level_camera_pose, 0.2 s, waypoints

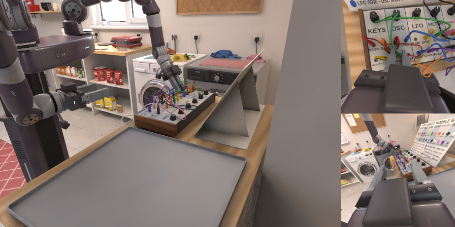R -249 234 715, 69 -1 72, 72 1 -69, 70. L 36 356 1061, 44 75 -49, -76 2 -65, 18. Base. Camera 1286, -1 42 91, 100 3 0
R438558429569499572572501431070 L509589515544575451424502435018 B500500500

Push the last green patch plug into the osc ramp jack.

L507590516543576451424501435018 B500499500
